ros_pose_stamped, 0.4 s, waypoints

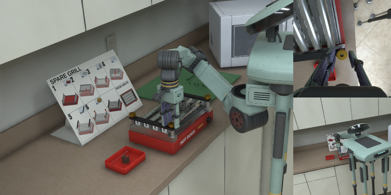R 488 137 137, 0 0 -100, -91 41 0, 36. Base. Camera 32 1466 894, 35 -84 -42, -93 -35 -7
pose: {position: {x: 0.4878, y: 0.1368, z: 0.1367}, orientation: {x: -0.544, y: 0.839, z: -0.001, w: 0.001}}
gripper: {position: 0.0358}
base: {forward: 0.0000, left: 0.0000, turn_left: 0.000}

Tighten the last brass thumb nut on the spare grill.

pose: {position: {x: 0.4881, y: 0.1359, z: 0.1368}, orientation: {x: -0.863, y: 0.505, z: 0.000, w: 0.001}}
gripper: {position: 0.0352}
